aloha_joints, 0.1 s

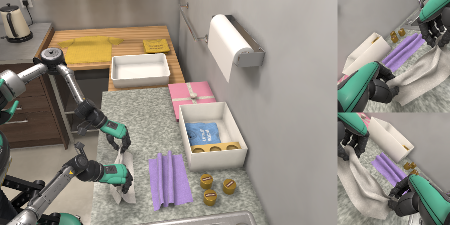R joints 116 47 -114 119 53 -54 76, 517 -76 76, 9 6 -99, 97 24 10, 1, tips 15 39 123, 21 54 125, 4 56 125, -12 50 122, -28 52 110. L joints 107 52 -105 120 53 -57 68, 516 94 74, 8 -7 -99, -96 25 -9, 0, tips 16 -41 123, 21 -55 125, 4 -54 125, -13 -50 122, -28 -52 109. Torso joints 232. Base. Camera 606 -669 890, 11 76 -64, 99 -14 0
[1.863, 0.909, -1.830, 2.095, 0.917, -0.986, 1.194, 0.00, 0.016, -0.041, 0.123, 0.021, -0.055, 0.125, 0.004, -0.054, 0.125, -0.013, -0.050, 0.122, -0.028, -0.052, 0.109, 2.019, 0.812, -1.993, 2.082, 0.929, -0.937, 1.319, 0.01, 0.015, 0.039, 0.123, 0.021, 0.054, 0.125, 0.004, 0.056, 0.125, -0.012, 0.050, 0.122, -0.028, 0.052, 0.110, 0.232, 0.000, 0.000, 0.000]

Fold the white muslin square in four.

[1.888, 0.910, -1.801, 2.088, 0.952, -1.002, 1.167, 0.00, 0.016, -0.046, 0.121, 0.021, -0.051, 0.123, 0.004, -0.053, 0.124, -0.013, -0.050, 0.122, -0.028, -0.052, 0.109, 2.045, 0.818, -1.964, 2.074, 0.969, -0.947, 1.286, 0.00, 0.015, 0.045, 0.121, 0.021, 0.049, 0.123, 0.004, 0.054, 0.124, -0.012, 0.051, 0.122, -0.028, 0.052, 0.110, 0.232, 0.000, 0.000, 0.000]
